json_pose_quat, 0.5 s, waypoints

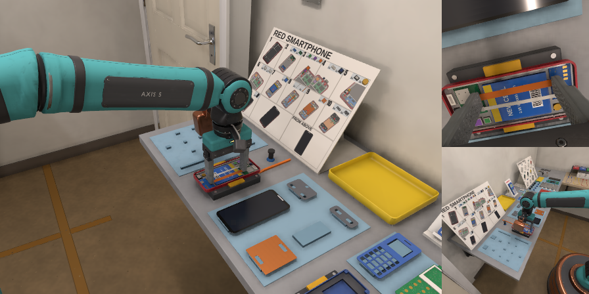R 658 -69 38, 0 0 -100, -99 17 0, 86. Camera 195 -589 594, 53 63 -57, 76 -65 0
{"arm": {"position": [0.658, -0.069, 0.038], "rotation": [0.000, 0.643, -0.766, 0.002], "gripper": 0.086}}

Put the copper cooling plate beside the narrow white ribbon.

{"arm": {"position": [0.649, -0.103, 0.056], "rotation": [0.001, 0.542, -0.840, 0.001], "gripper": 0.080}}
